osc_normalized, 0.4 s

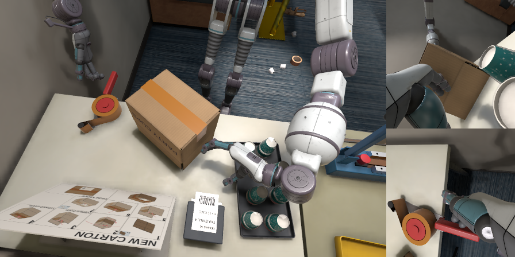R 575 -438 101, 36 88 -30, 15 -38 -91, 0, tips 83 118 98, 33 101 130, 7 105 137. L 799 134 99, 24 -58 -78, 57 74 -37, 110, tips 21 7 153, 30 -123 154, 6 -124 154. Base. Camera 1032 104 784, -44 -12 -89, -33 95 3

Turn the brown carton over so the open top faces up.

[0.009, -0.001, 0.167, 0.000, 0.000, 0.000, 1.00, 0.000, 0.000, 0.000, 0.000, 0.000, 0.000, 0.000, 0.000, 0.000, -0.003, 0.001, -0.005, 0.000, 0.000, 0.000, -0.85, 0.000, 0.000, 0.000, 0.000, 0.000, 0.000, 0.000, 0.000, 0.000, 0.000, 0.000, 0.000]
